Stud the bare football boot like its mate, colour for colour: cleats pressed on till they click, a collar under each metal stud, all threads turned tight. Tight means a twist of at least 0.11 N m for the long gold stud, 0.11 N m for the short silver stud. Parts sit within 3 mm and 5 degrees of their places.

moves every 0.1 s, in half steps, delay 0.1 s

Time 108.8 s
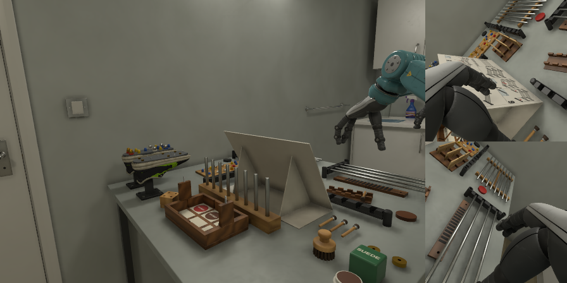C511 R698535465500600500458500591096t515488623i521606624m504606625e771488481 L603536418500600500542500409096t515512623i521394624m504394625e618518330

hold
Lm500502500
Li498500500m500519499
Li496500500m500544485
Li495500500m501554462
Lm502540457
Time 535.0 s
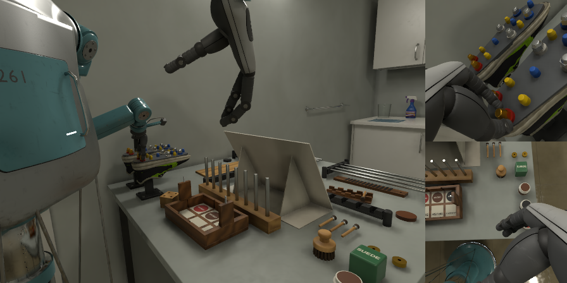C511 R496497346431565531571570511096t515488623i521606624m504606625e465467274 L423557490500600500552500415007t515469625i515438626m506456574e375526431

Lt500500499i501505500
Lt500495499i501504499
Lt501487496i502512496m500501498
Lt502480493i503518492m500500497
L500500500500508500500t502479492i503520491m500500497
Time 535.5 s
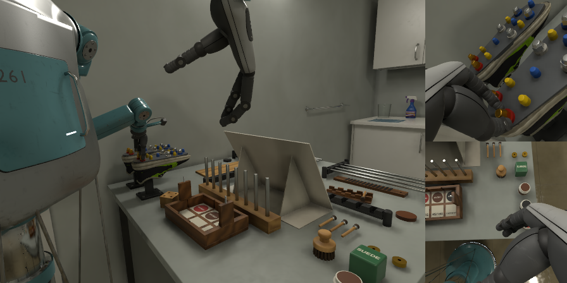C511 R496497346431565531571570511096t515488623i521606624m504606625e465467274 L423557490500600500552500415003t515467624i516441626m507456573e375526431

L500500502500548500500t502478492m500500497e442468503
L500500502500592500500m500500497
L498500502500614500500m500500497e373398515
L500500502500618500500t502479492m500500497
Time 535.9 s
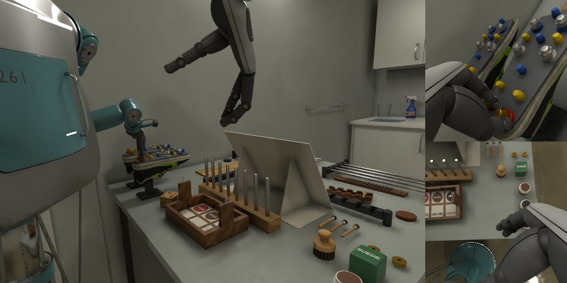C511 R496497346431565531571570511096t515488623i521606624m504606625e465467274 L423557490500600500511500401003t515467624i516441625m507456569e365519431

L500500502500608498500
L500500502498596498500m500500497
L500500500498590500500e463416539
L500500502500586500500m500500497e485464513
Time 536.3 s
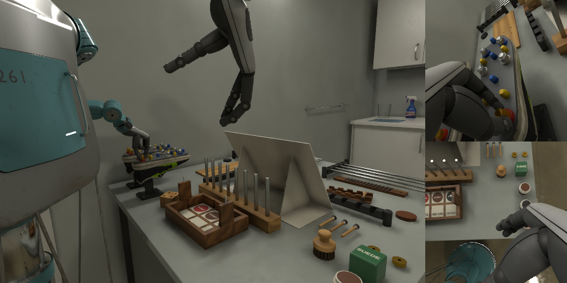C511 R496497346431565531571570511096t515488623i521606624m504606625e465467274 L423557490499600500441499419003t516466624i516441625m507456566e345495440

L500500502500584498500e499490510
L500500502500584498500e506494524
L500500502500586498500i504520492m500499498e513492541
L500500502500588500500e524508544
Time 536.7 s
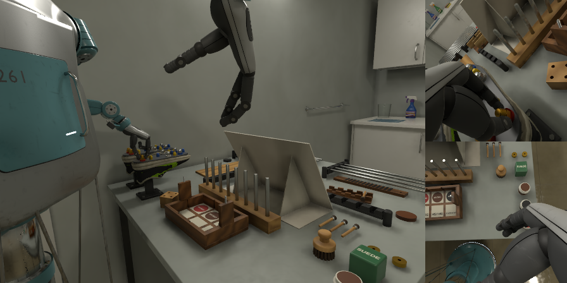C511 R496497346431565531571570511096t515488623i521606624m504606625e465467274 L423557491499600500405499468003t516466624i516441625m507456564e344490444

L502500504500598500500e543546539
L502500502500610500500e567576539
L502500500500618500500e586578545
L502500498500622500500e582540567
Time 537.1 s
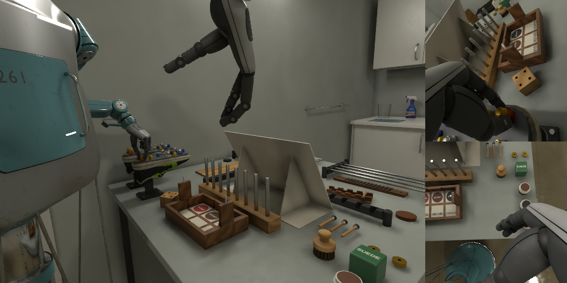C511 R496497346431565531571570511096t515488623i521606624m504606625e465467274 L423557491500600500408500539003t515466624i519441625m507455562e352498452

L502500500500622502500
L502500500500620502500
L502500498500620502500e561454587
L500500498500622502500t503480493
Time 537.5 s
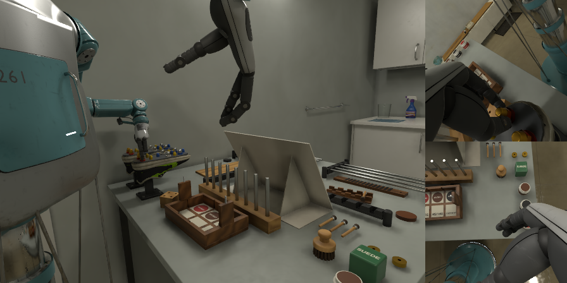C511 R496497346431565531571570511096t515488623i521606624m504606625e465467274 L424557490501600500469500595003t515466624i519441625m507455562e367500467

L500500500500622502500
L500500500502620502500t503482494
L500500500502586502500t501492498i500509497
L500500500502540502500t499500500i500500499
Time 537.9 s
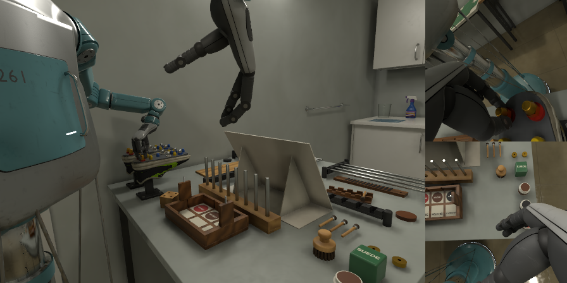C511 R496497346431565531571570511096t515488623i521606624m504606625e465467274 L424557490501600499550500586003t516466624i519441625m507455562e378491480

Lt499501500i500499500
L500500502500502502500t499502500i500499500
Li500499500
Lt500503500i501497500
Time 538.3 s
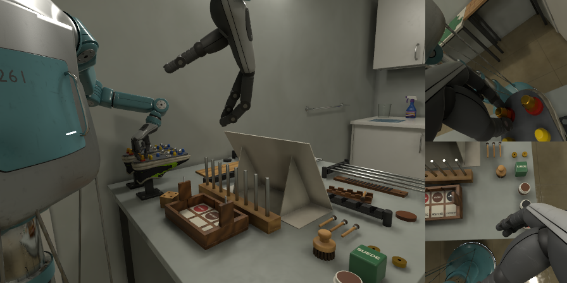C511 R496497346431565531571570511096t515488623i521606624m504606625e465467274 L424557490500600499558500581007t515468624i519438626m507455562e380490482

hold
Li500498500m500500501
Lt500502500i498499500m500501505
L500500500500498500500i497499500m500501506
